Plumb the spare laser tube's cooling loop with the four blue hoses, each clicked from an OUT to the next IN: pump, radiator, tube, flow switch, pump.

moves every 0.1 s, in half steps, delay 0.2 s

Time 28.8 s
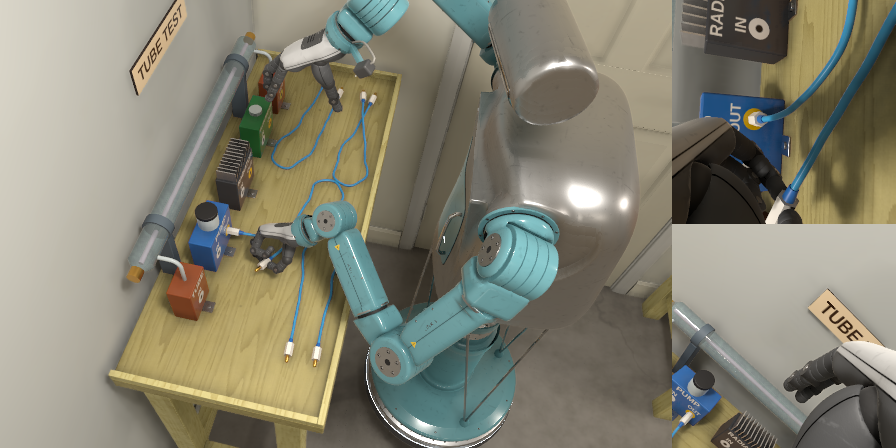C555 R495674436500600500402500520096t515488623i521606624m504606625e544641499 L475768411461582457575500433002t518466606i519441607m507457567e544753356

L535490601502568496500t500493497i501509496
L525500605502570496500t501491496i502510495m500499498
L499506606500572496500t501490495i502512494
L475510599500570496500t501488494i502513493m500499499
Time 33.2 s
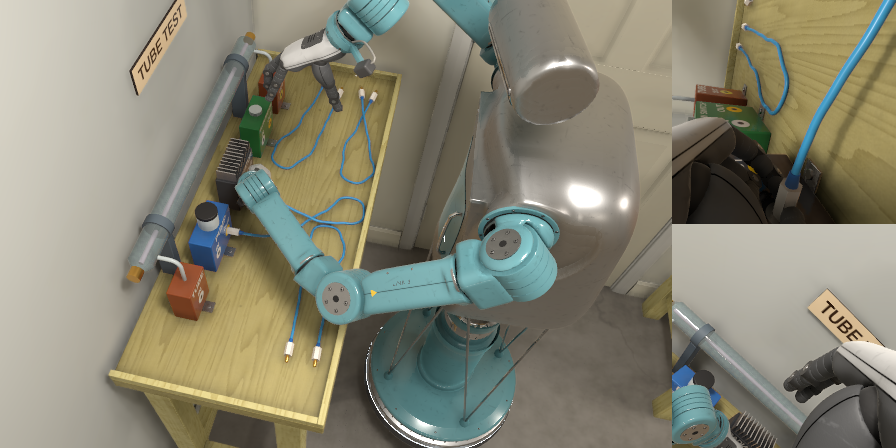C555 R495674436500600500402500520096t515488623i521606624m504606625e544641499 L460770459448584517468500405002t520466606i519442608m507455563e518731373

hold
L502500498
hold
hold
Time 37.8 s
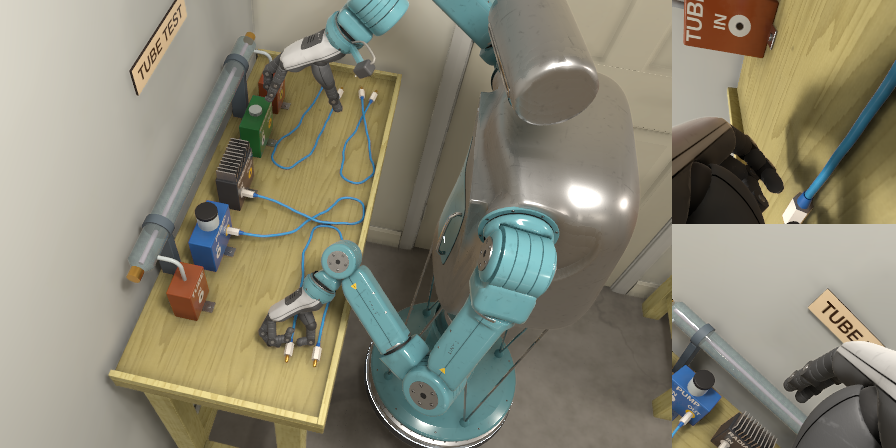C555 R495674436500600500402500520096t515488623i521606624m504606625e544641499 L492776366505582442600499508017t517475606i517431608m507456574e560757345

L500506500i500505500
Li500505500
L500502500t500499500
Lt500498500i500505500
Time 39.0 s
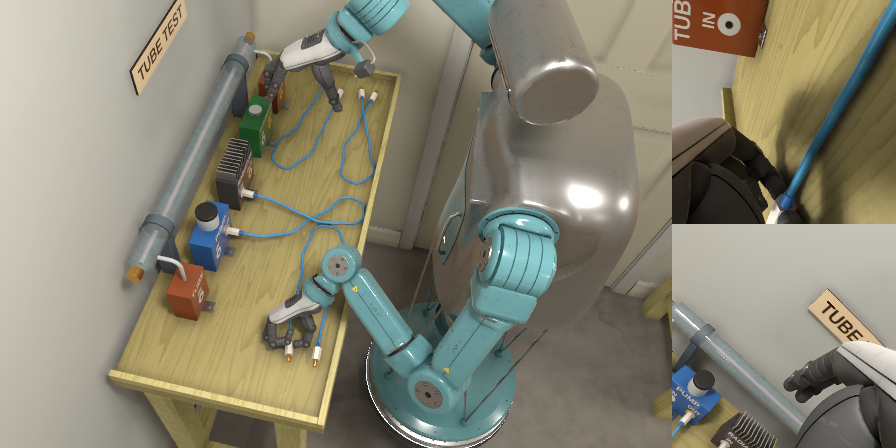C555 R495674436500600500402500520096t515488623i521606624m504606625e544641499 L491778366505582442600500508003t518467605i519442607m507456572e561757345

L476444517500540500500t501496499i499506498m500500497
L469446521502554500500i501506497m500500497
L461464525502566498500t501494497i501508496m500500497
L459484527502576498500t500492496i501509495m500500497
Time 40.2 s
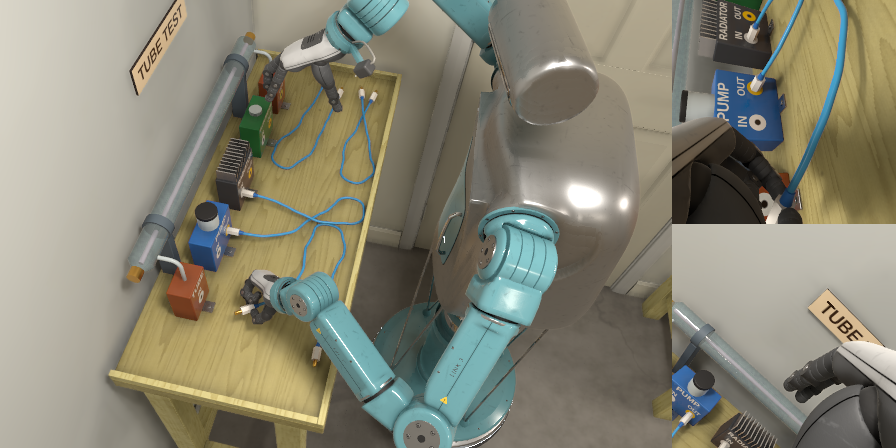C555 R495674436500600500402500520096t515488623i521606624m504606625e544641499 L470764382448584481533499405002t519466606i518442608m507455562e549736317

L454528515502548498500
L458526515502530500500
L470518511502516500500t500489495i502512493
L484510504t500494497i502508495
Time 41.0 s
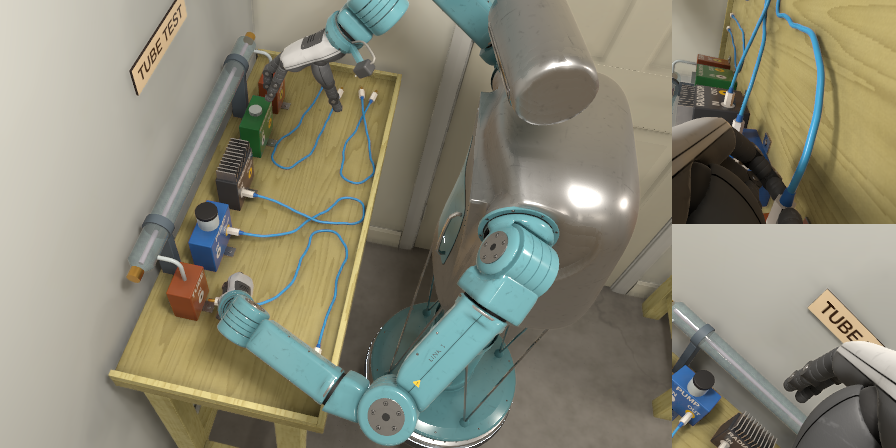C555 R495674436500600500402500520096t515488623i521606624m504606625e544641499 L456771388448584511480500402003t519466606i518442608m507455562e535731323

hold
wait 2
L494500502500502500500
L486502502500504502500
L484502504
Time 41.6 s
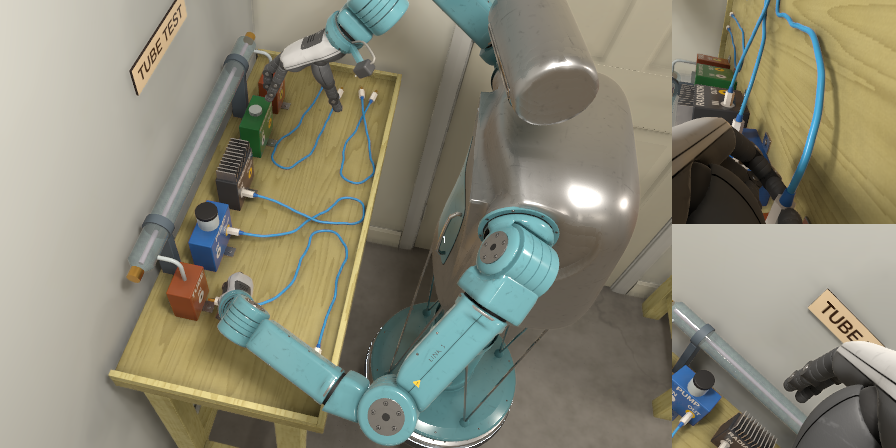C555 R495674436500600500402500520096t515488623i521606624m504606625e544641499 L456771388447584511480500402003t518466606i518442607m507455562e535731323

L484500502
L486498502
L488498502
L488496502
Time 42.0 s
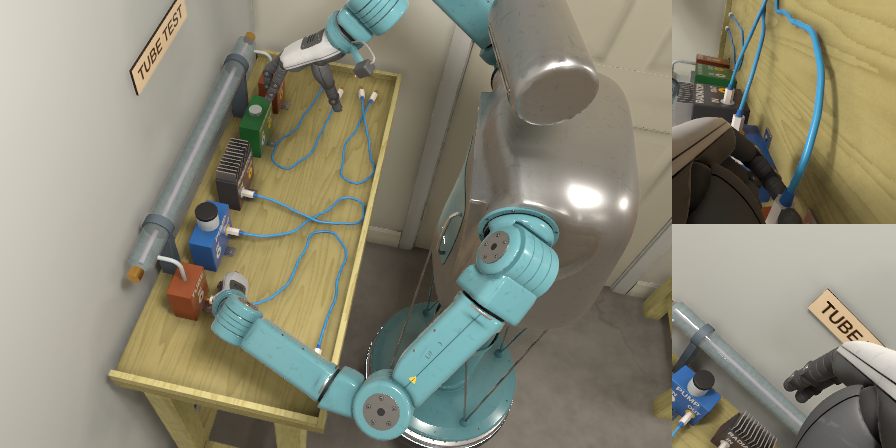C555 R495674436500600500402500520096t515488623i521606624m504606625e544641499 L453771389447584512479500402003t518466606i518442607m507455562e533731326

L488496502
L484494502500502500500t499495498i501508496
L480496503500506500500t500494497i502509495
L478496501500508500500t499492497i502511494
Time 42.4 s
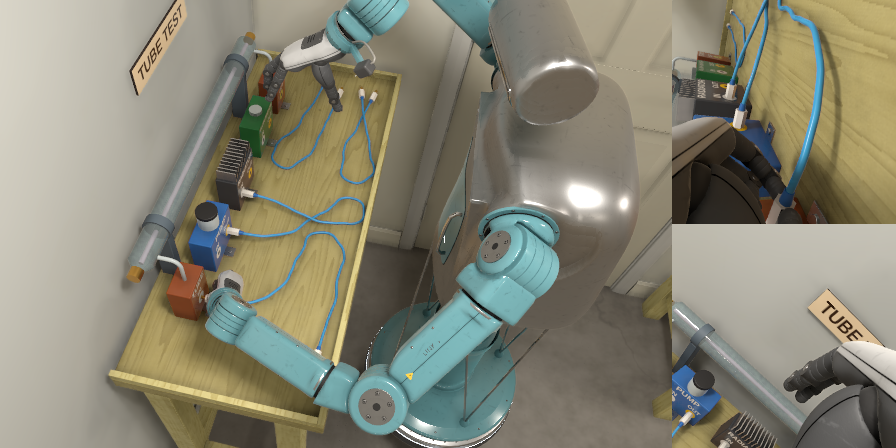C555 R495674436500600500402500520096t515488623i521606624m504606625e544641499 L451770389447584512479500402003t518466606i518441607m507455562e531731328

L478496501498510500500t500491496i503512493
L482496501500510500500t500489495i503513492
L482494501500508502500t500488494i502514491
L486494500500504502500i499513492
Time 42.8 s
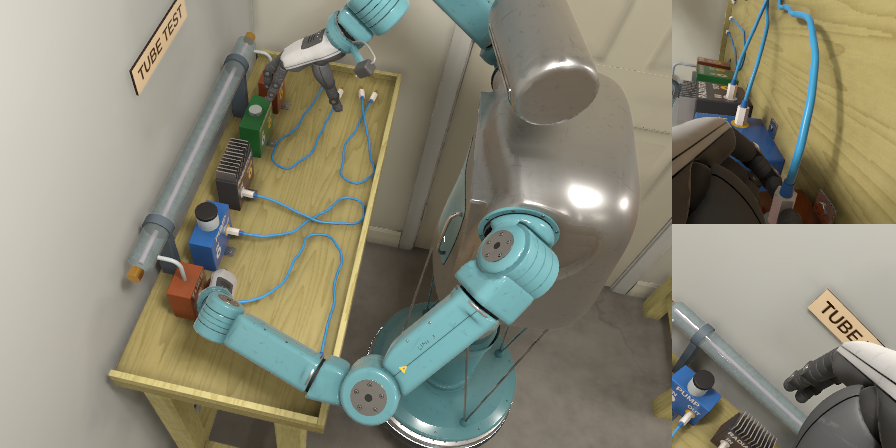C555 R495674436500600500402500520096t515488623i521606624m504606625e544641499 L448770390448584514473500404003t519466605i519442607m507455562e527729331

hold
hold
hold
L496496498
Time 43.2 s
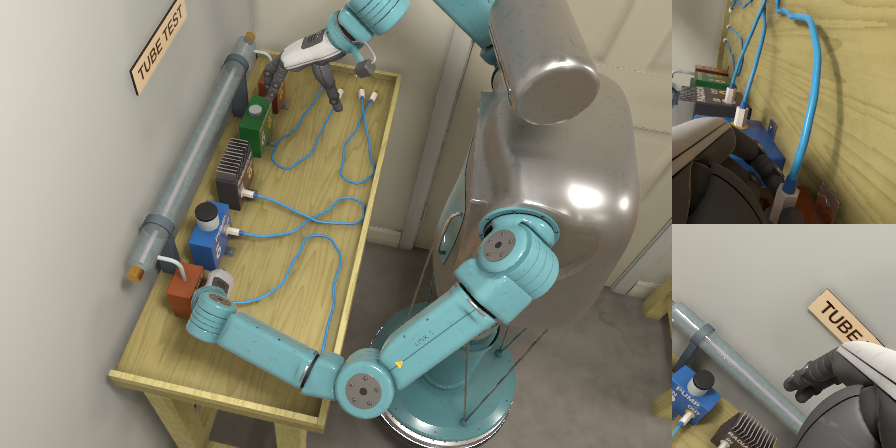C555 R495674436500600500402500520096t515488623i521606624m504606625e544641499 L446770390449584516469500405002t520466606i520442607m507455562e525729333

L498498498
L500498498
L502500498
L504500500
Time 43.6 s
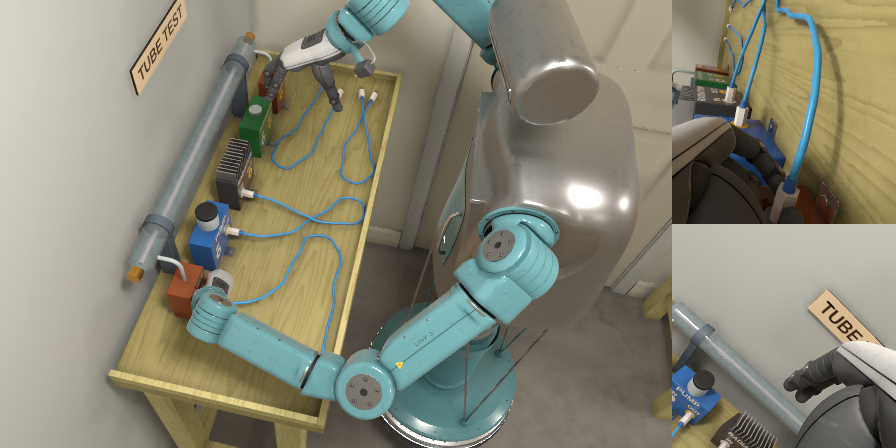C555 R495674436500600500402500520096t515488623i521606624m504606625e544641499 L446770390448584516469500405002t520466606i521442607m507455562e526729333

hold
hold
L502500500t500491496i500511493
Lt500497499i500504498
L500500500t500501500i501500500
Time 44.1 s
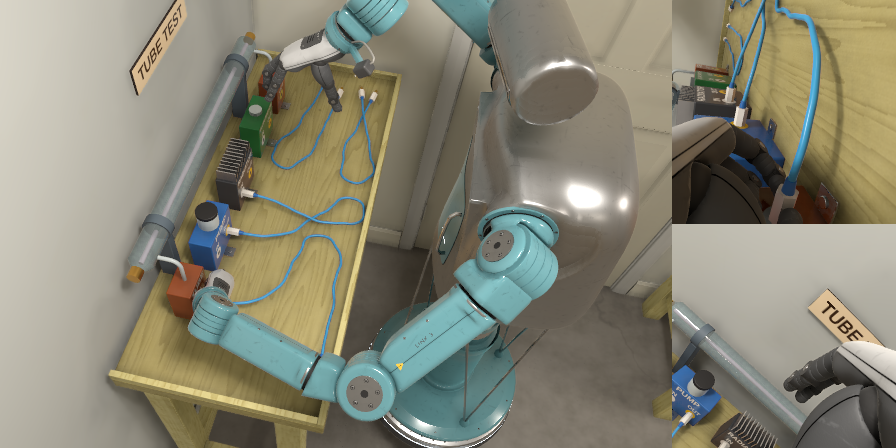C555 R495674436500600500402500520096t515488623i521606624m504606625e544641499 L447770390448584516470500405002t519466606i521442607m507455562e526729332

L498498500t500501500i502499500
L498496500t500502501i501498500
L502488500t500503501i500498499
L516476496498498496500t500506501i500494500m500501502
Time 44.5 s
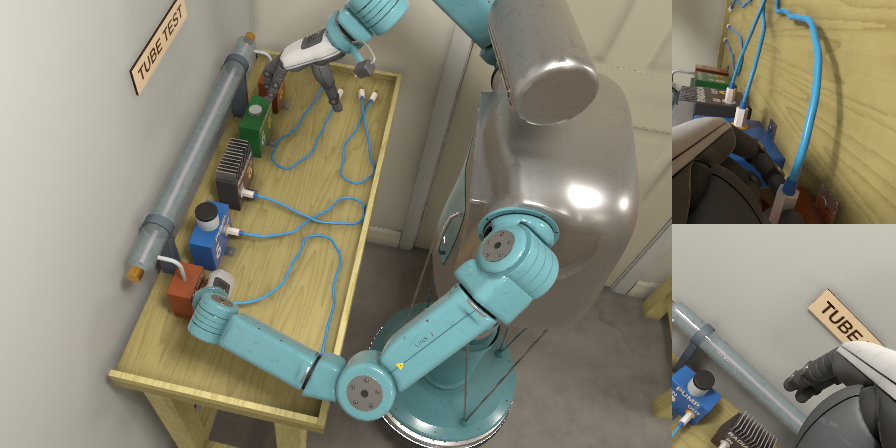C555 R495674436500600500402500520096t515488623i521606624m504606625e544641499 L447770390448584516469500405004t519467606i520440608m507455562e526729332

L532466491496498492500t499507500i498491500m500501506
L562460486496496484500t499504499i498494500
L589460481493494476500i498497500m500500506
L609472475493494474500i498500500m499500506
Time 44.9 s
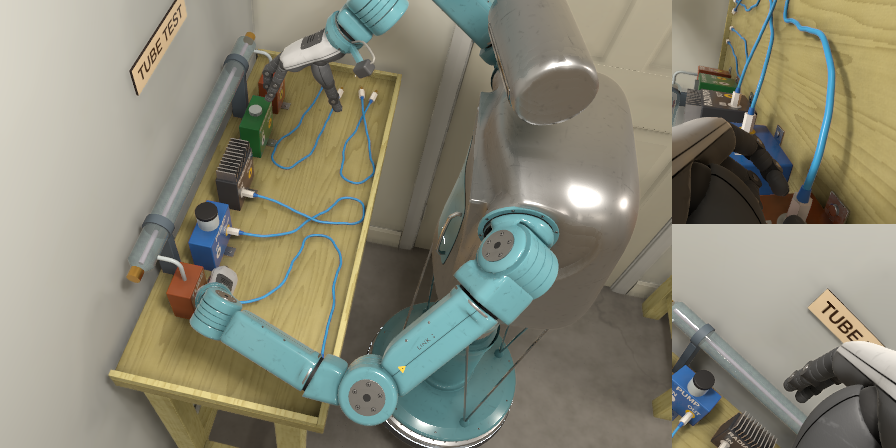C555 R495674436500600500402500520096t515488623i521606624m504606625e544641499 L450765389450586514470499405012t519473607i520435608m507456565e527728329

L621486472495494474500
L627496472495494476500t499500500m500500504
L629500472495496478500
L625504472495496478500
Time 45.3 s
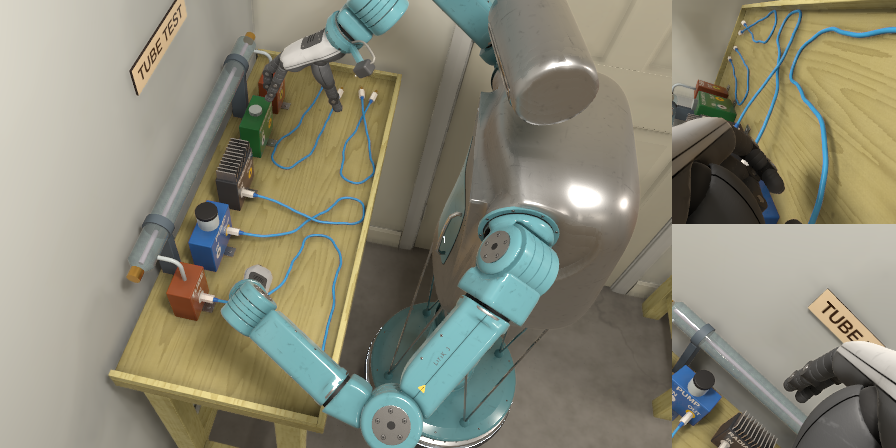C555 R495674436500600500402500520096t515488623i521606624m504606625e544641499 L473760384465593508475499403015t518474606i517432608m506456572e536724316

L615510475497496478500
L597524477497496478500
L575532482497496480500
L550528489498498484500
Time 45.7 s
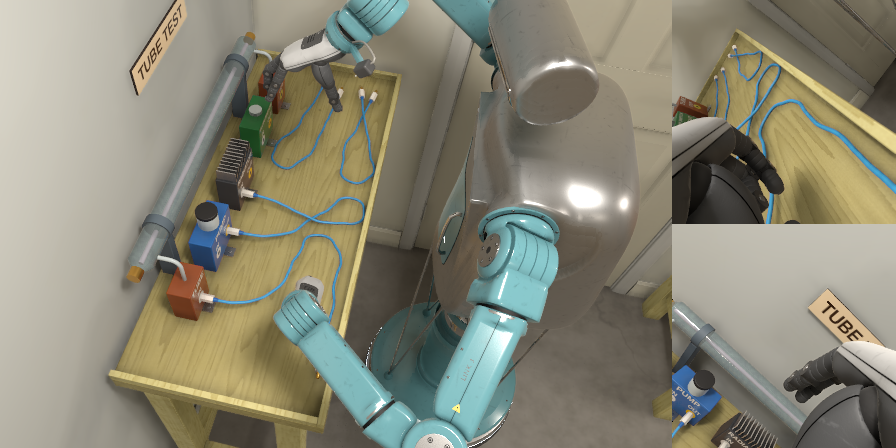C555 R495674436500600500402500520096t515488623i521606624m504606625e544641499 L496760379477597504478499403015t517474606i517432608m507456574e550715302

L528520495498498490500
L512512498
hold
hold
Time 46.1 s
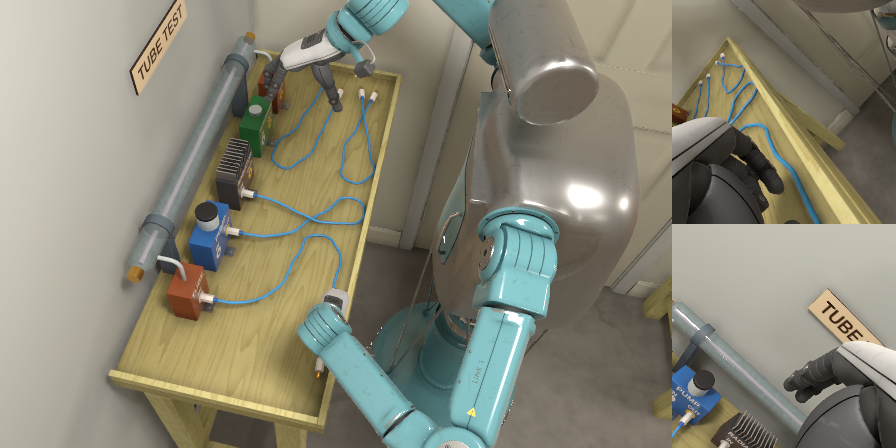C555 R495674436500600500402500520096t515488623i521606624m504606625e544641499 L511766375489599502480499402015t517474606i517432608m507456574e555710298

hold
L498516498
L498534498502502500500
L500544498
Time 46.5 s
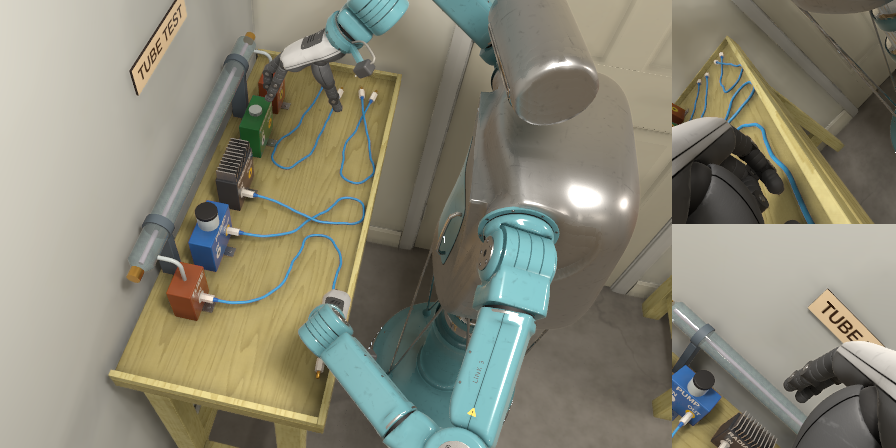C555 R495674436500600500402500520096t515488623i521606624m504606625e544641499 L512767375490599501480499402015t517474606i517432608m507456574e555710298

L500544498
L498536498
L494524500
L480512503
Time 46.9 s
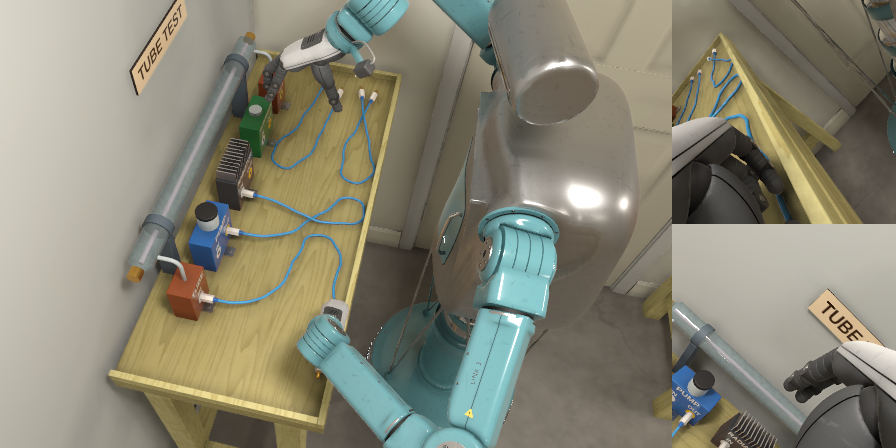C555 R495674436500600500402500520096t515488623i521606624m504606625e544641499 L512776375490600502480500402015t517474606i517432608m507456574e556714299

L470504507
L468494507
L474484503500496502500
L482468493502484506500
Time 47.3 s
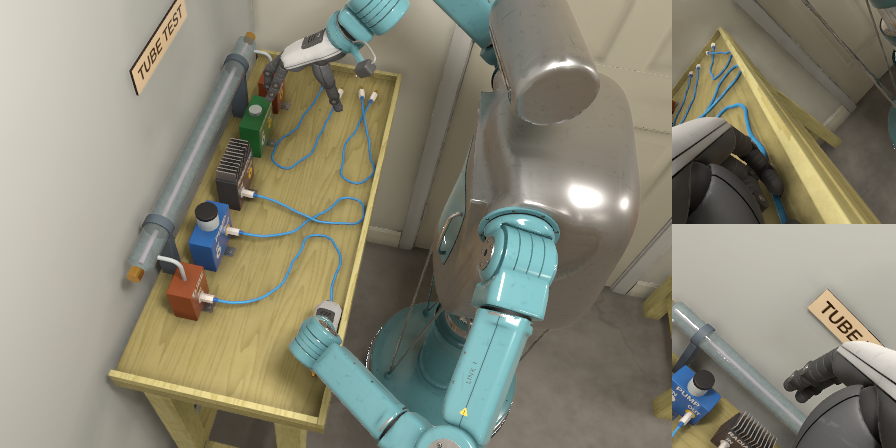C555 R495674436500600500402500520096t515488623i521606624m504606625e544641499 L508778375490599502480500402015t517474606i517432608m507456574e554719302

L485456482502470512500
L485460474499450518500
L483470472497436524500
L485482478497438524500
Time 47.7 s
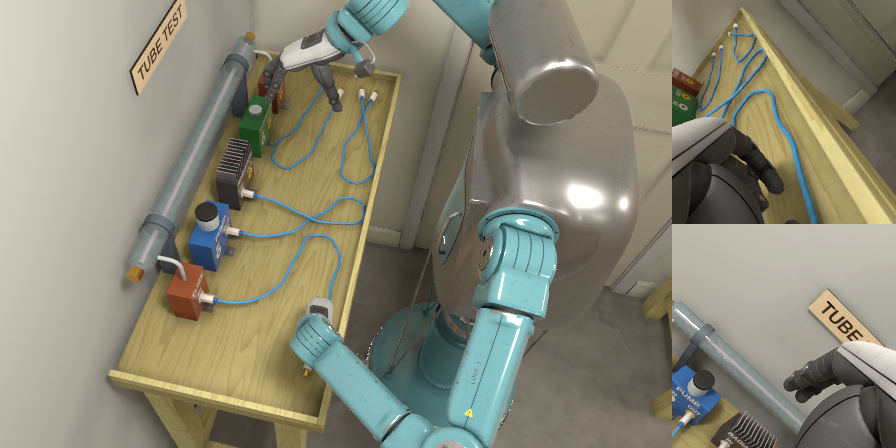C555 R495674436500600500402500520096t515488623i521606624m504606625e544641499 L503771373484599500496500400015t517474606i517432608m507456574e555714300

L490490488497442522500e530500491
L490494488493440524500e550578511
L485496480487430524500
L481494477483424525500
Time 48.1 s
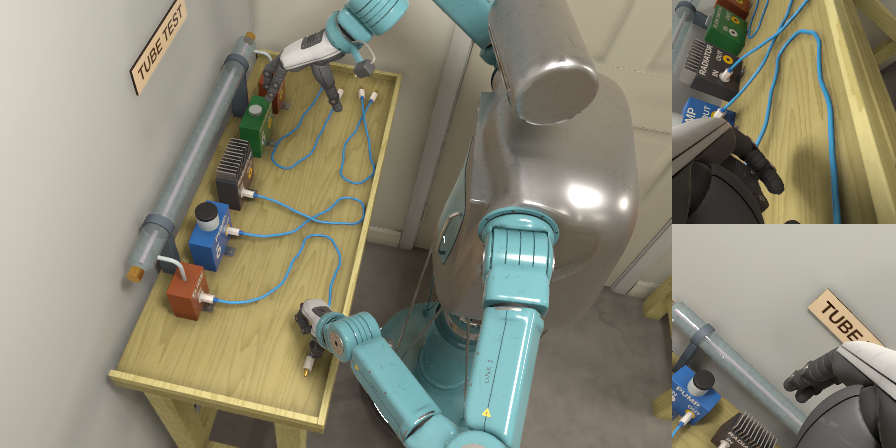C555 R495674436500600500402500520096t515488623i521606624m504606625e544641499 L500768369470595486540499408015t517474606i517432608m507456574e560703294

L481494479479422523500
L485494482478430517500
L492496488482450511500
L496498494488470506500
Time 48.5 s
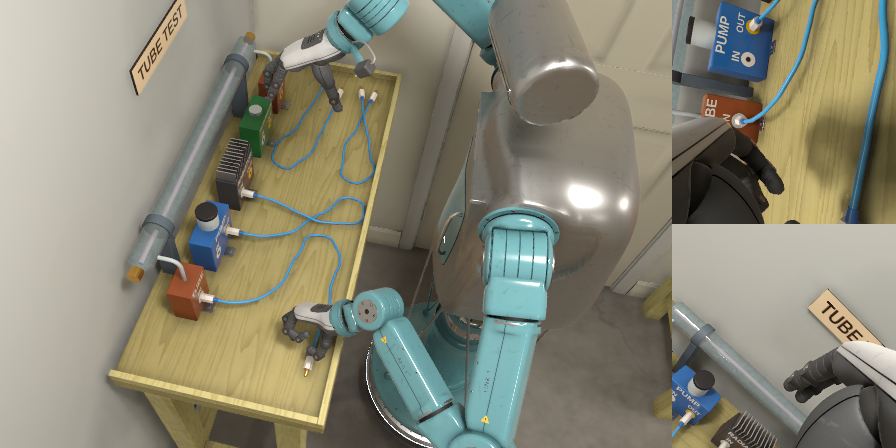C555 R495674436500600500402500520096t515488623i521606624m504606625e544641499 L496766363470586458582500442015t517474606i517432608m507456574e569731305

L498500498494486502500
hold
hold
L504506506508514496500t500502500i500498500
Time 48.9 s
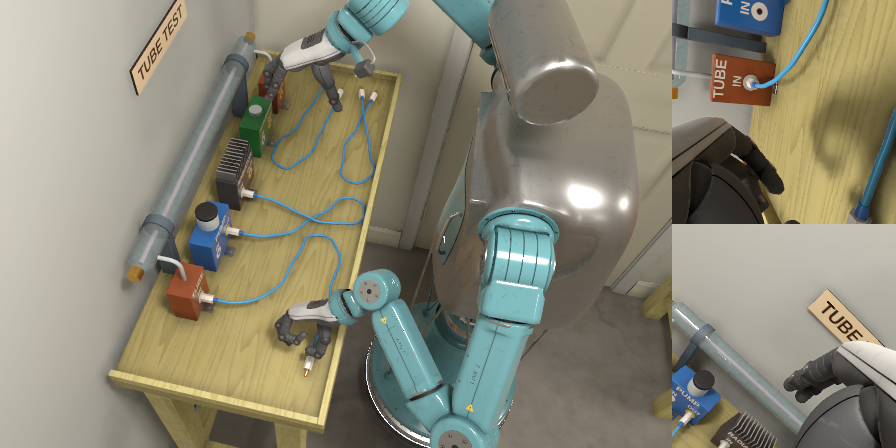C555 R495674436500600500402500520096t515488623i521606624m504606625e544641499 L496765361476582447591500459015t517474606i517432608m507456574e566742316

L510510510516532492500t500504500i500497500
L516514516522548483500
L521518519527558477500
L521520523529564471500
